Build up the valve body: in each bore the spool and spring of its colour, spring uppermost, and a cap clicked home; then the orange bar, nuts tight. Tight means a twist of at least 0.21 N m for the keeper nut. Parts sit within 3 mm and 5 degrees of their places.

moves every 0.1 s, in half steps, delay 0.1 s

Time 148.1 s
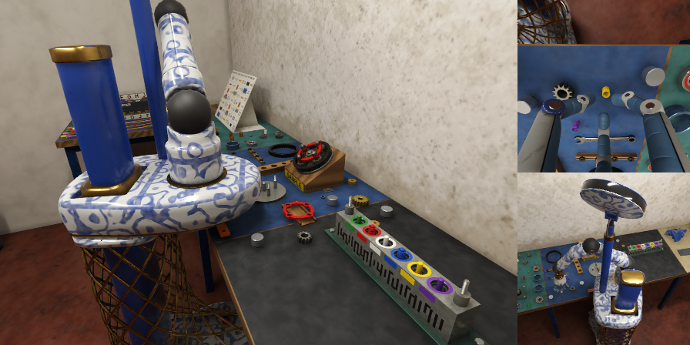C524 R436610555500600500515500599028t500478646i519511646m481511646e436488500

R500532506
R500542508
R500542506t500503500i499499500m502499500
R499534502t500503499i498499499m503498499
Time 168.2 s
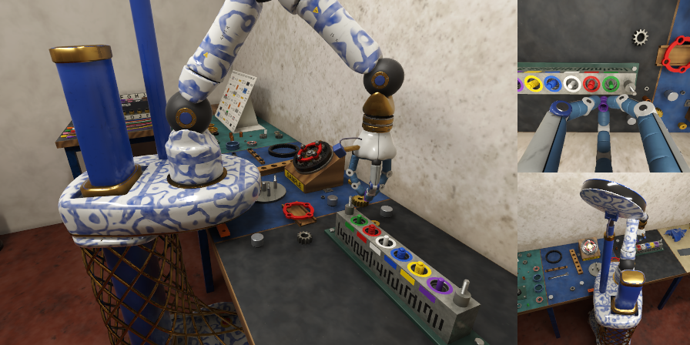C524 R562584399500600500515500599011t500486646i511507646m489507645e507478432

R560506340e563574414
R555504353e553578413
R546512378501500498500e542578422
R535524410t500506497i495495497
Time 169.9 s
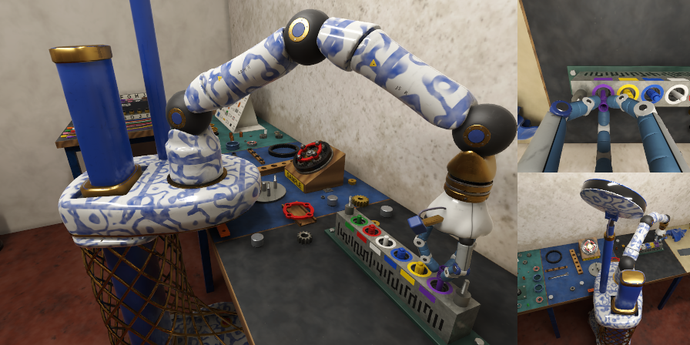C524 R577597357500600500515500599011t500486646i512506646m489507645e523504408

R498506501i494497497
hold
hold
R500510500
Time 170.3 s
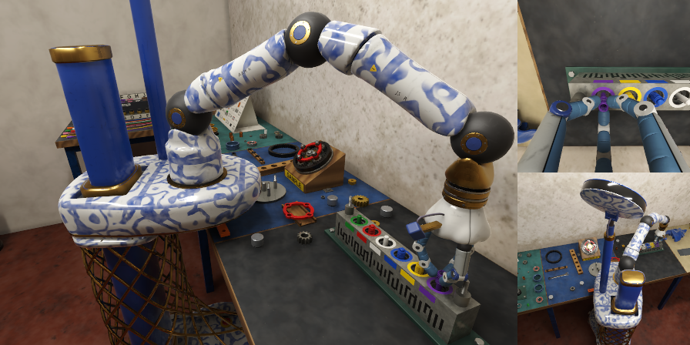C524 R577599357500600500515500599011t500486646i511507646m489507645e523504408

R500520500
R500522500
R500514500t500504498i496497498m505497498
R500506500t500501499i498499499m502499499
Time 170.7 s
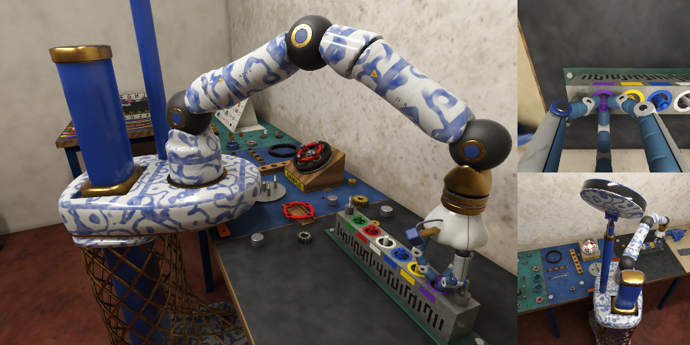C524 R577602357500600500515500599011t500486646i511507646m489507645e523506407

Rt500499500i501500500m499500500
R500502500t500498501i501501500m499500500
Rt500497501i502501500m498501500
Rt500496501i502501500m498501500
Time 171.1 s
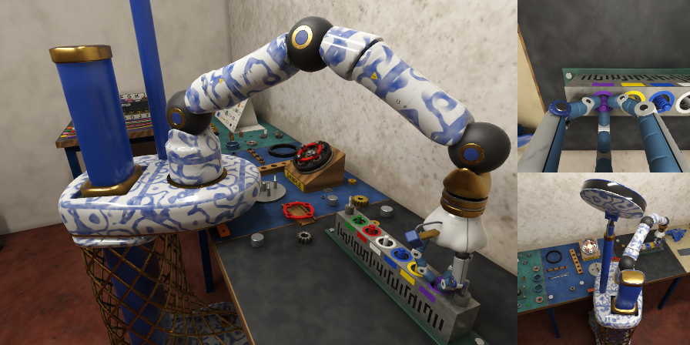C524 R577602357500600500515500599012t500486646i512508646m488507646e524506407

Ri502501500m498501500
Ri503501500m498501500
Rt500495501m498501500
Ri503502501m497501500
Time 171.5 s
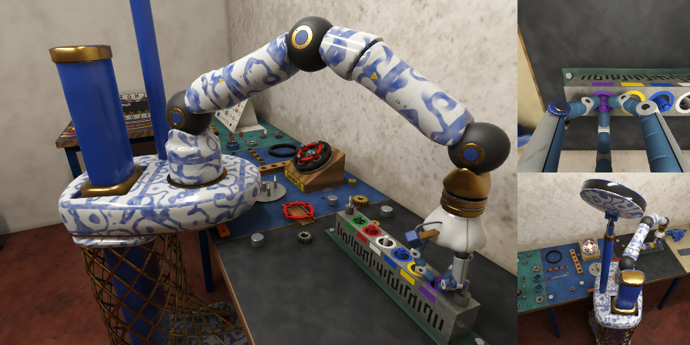C524 R577603357500600500515500599015t500485645i514508645m486508645e524506407

Rt500494501
Rt500494502m498501501
Rm500500501
Rt500495502i503501501m498502501
Rt500496501i503501501
R500500500i503501501m497502501
Ri503502501m496502501
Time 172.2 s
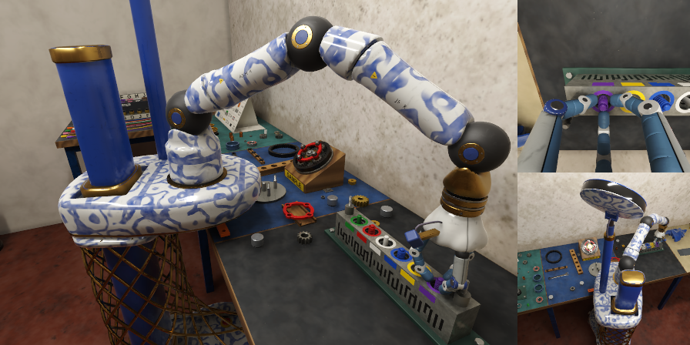C524 R577602357500600500515500599024t500479646i517510646m483510646e523506407

R500496500t500497501i503502501
R500476500i503502501
R500452500i502501500
R500436500
R499434502
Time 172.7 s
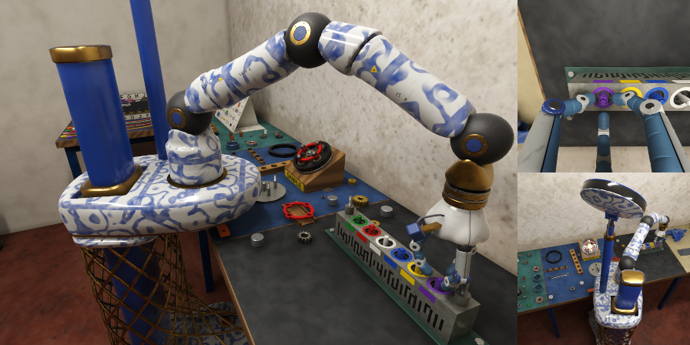C524 R577596357500600500515500599029t500477647i520512647m481511647e522502408

R502452507
R504472516
R510492538
R516502564e507486543
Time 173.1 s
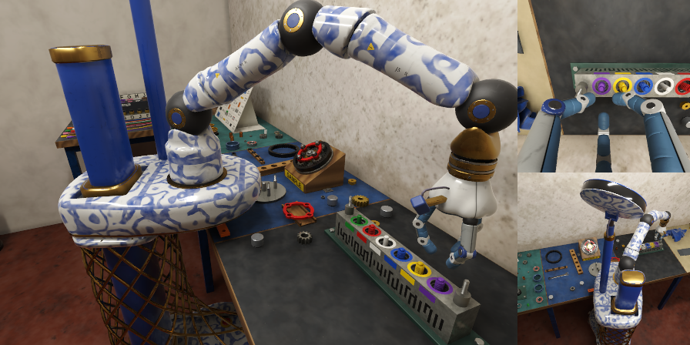C524 R578587359500600500515500599030t500477647i520512647m480511647e520498411

R522506595
R526510617
R530510626
R528510624
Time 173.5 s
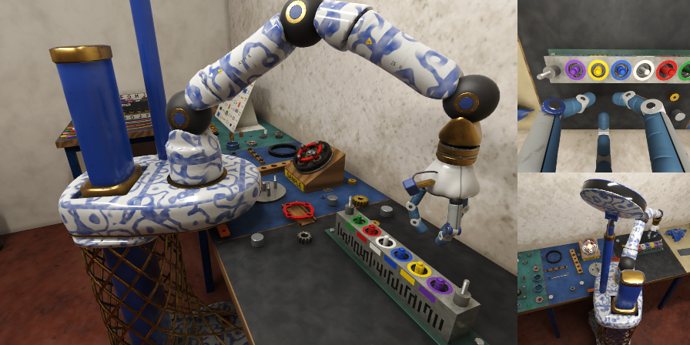C524 R583589380500600500515500599030t500477647i520512647m480511647e521494424

R524508608
R520506593
R515506566e506502539
R509504542
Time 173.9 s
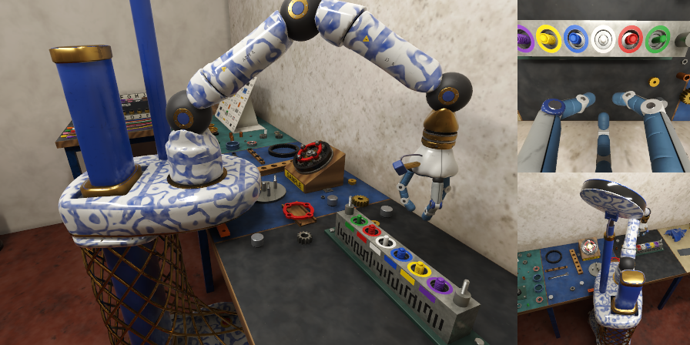C524 R588591402500600500515500599030t500477647i520512647m480511647e522493434

R505502520
R501500504
hold
hold
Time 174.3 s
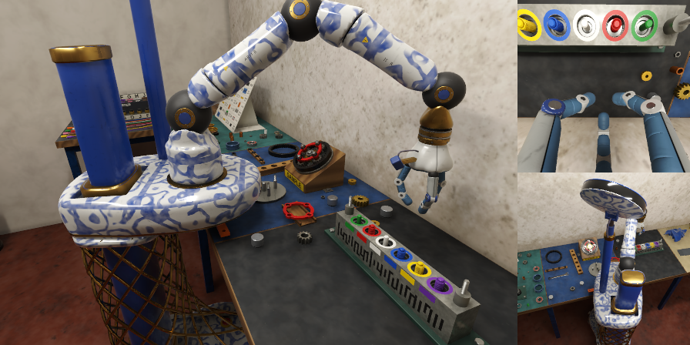C524 R589591405500600500515500599030t500477647i520512647m480511647e522493436

hold
B498502500
B495504500
B491508500
B488511500
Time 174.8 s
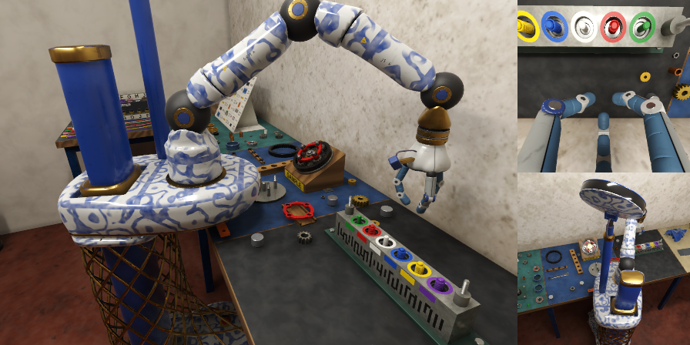C524 R587591407500600500515500599030t500477647i520512647m480511647e521493437

B485515500
B481518500
B477521499
B475523499
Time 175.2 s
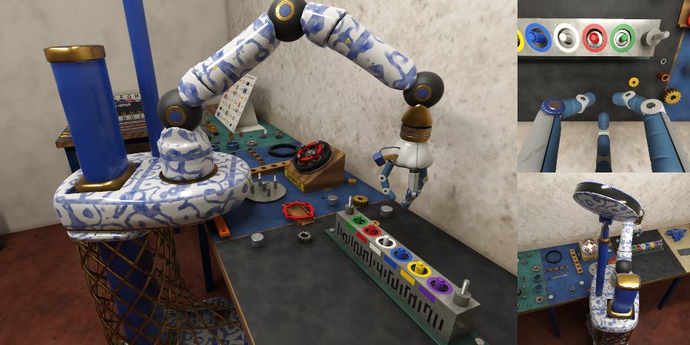C524 R579591414500600500515500599030t500477647i520512647m480511647e513494444

B472525500
B469528500
B467530500
B466532499
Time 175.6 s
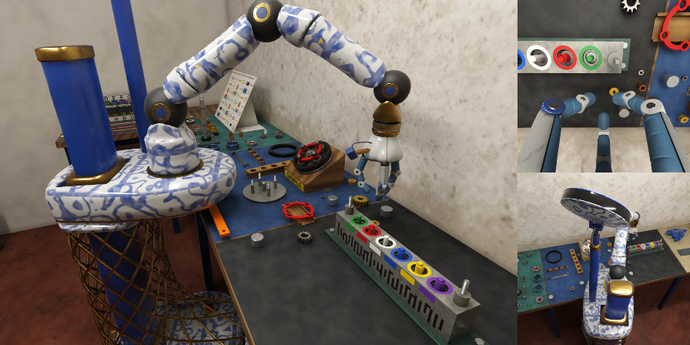C524 R568591423500600500515500599030t500477647i520512647m480511647e503494452

B464534500
B462535500
B461536500
B460537499
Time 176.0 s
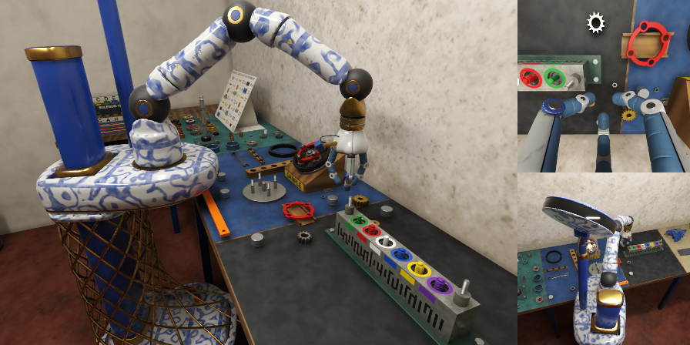C524 R552591437500600500515500599030t500477647i520512647m480511647e488493466

B459537499
B459537499
B460537500
B460537500
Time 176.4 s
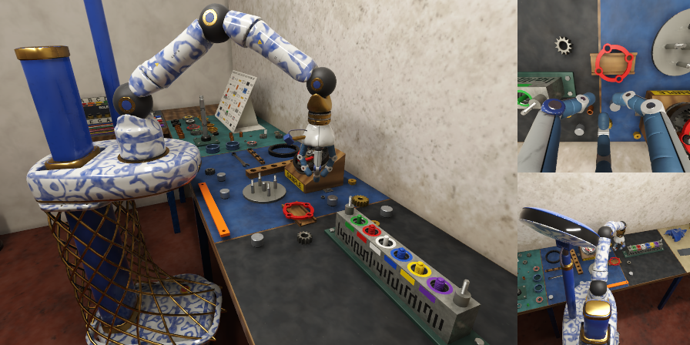C524 R532591453500600500516500599030t500477647i520512647m480511647e467493484

B461536500
B462535499
B464533499
B465532500
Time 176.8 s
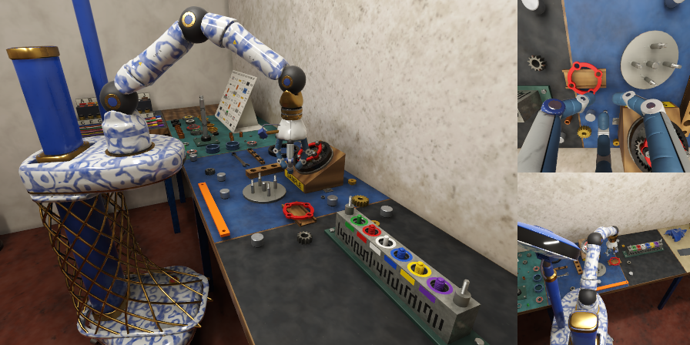C524 R516591467500600500516500599030t500477647i520512647m480511647e450493498

B467530500
B470528500
B473525499
B476522500
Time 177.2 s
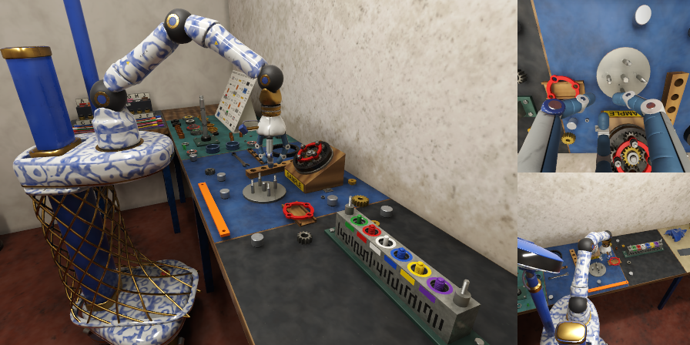C524 R503591479500600500516500599030t500477647i520512647m480511647e437493510

B478520500
B481517500
B485514500
B489511500
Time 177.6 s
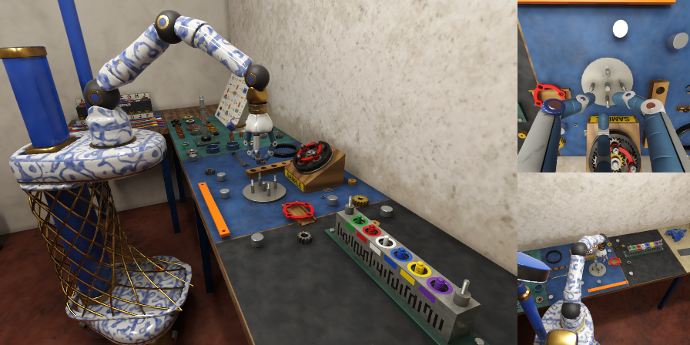C524 R495591486500600500516500599030t500477647i520512647m480511647e429493517

B492508500
hold
B498503500
B498508499
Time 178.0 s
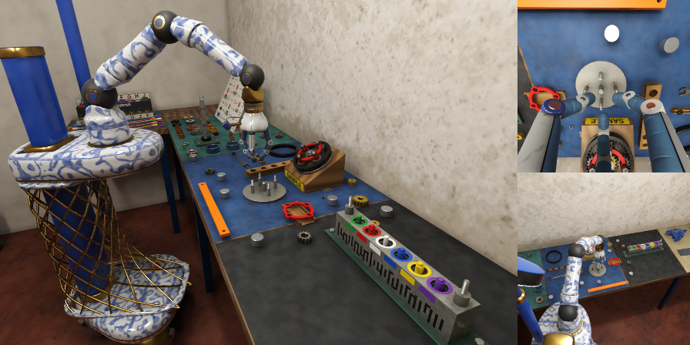C524 R493591488500600500516500599030t500477647i520512647m480511647e427493519

B496516499
B494525500
B492533500
B490539500
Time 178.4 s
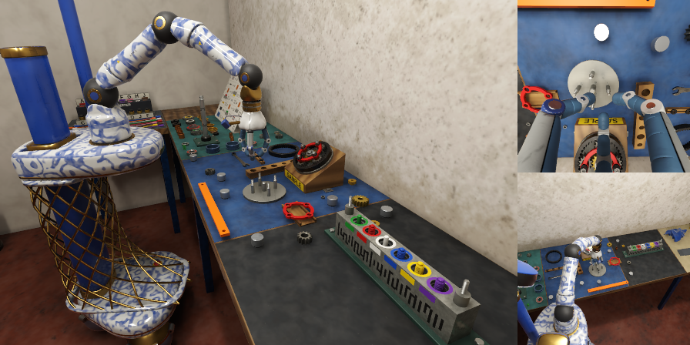C524 R490591497500600500516500599030t500477647i520512647m480511647e424493529

B489543500
B489545500
B489546499
B488546499
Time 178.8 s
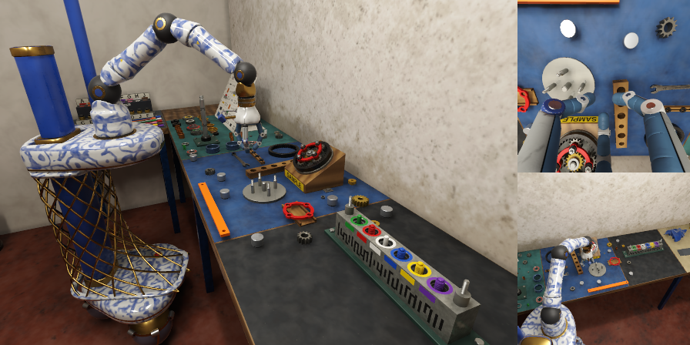C524 R485591516500600500516500599030t500477647i520512647m480511647e419493547

B489543500
B491537500
B492531500
B494524500
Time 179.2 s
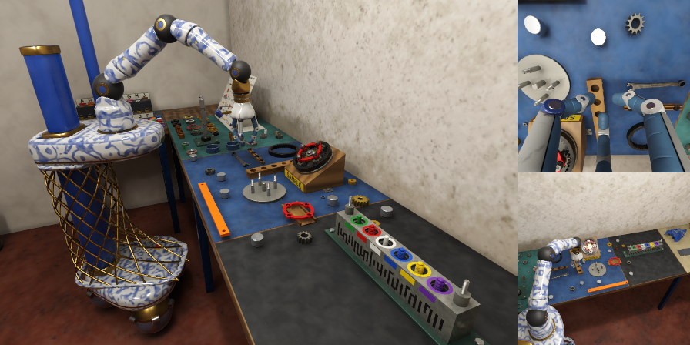C524 R481591531500600500516500599030t500477647i520512647m480511647e416493560

B496516500
B499507500
B501507500
B503515500
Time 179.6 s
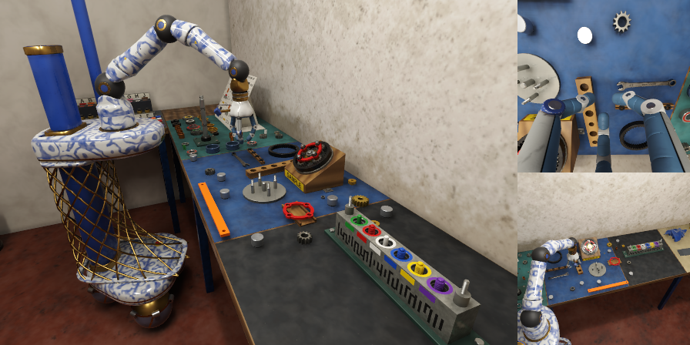C524 R480591536500600500516500599030t500477647i520512647m480511647e414493568

B504528500
B506539500
B508547500
B509553500
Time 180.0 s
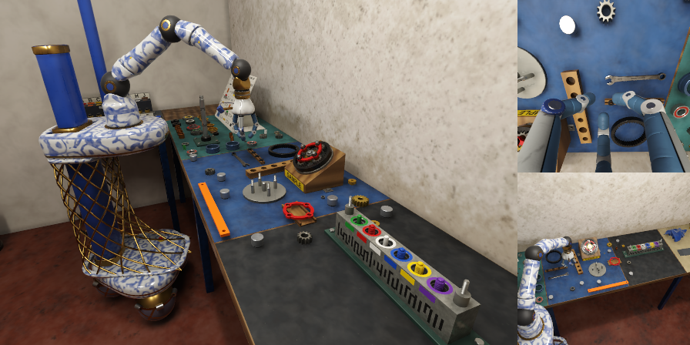C524 R481591549500600500516500599030t500477647i520512647m480511647e415493577

B510557500
B510558500
B509556500
B508552500
